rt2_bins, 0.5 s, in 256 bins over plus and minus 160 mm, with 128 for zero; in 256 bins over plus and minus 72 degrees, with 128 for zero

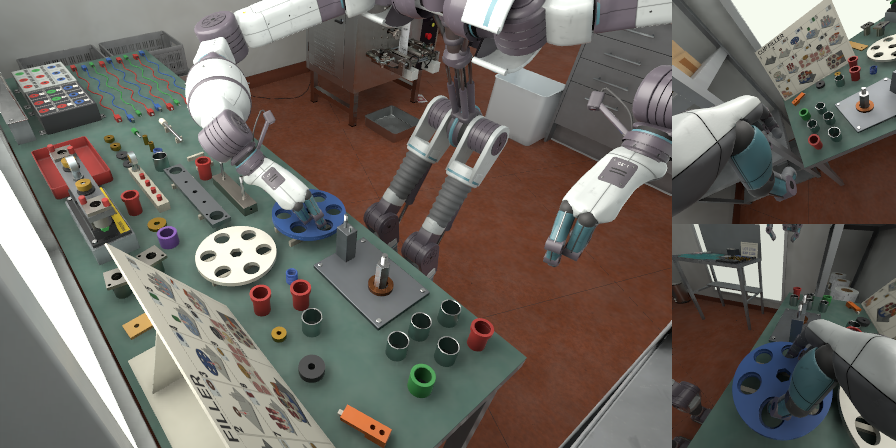R 568 114 43, -46 0 -89, -1 100 0, 50, tips 21 9 153, 21 105 155, 9 54 83. L 416 598 227, 0 1 -100, -100 -9 0, 38, tips 23 -18 143, 22 -99 145, 9 -54 93. Base. Camera 1019 753 710, -48 -57 -67, -78 62 3

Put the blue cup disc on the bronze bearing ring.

0 128 142 202 128 128 128 178 128 128 128 128 128 128 128 130 124 128 128 128 128 128 128 174 128 128 128 128 128 128 128 128 128 128 128 128
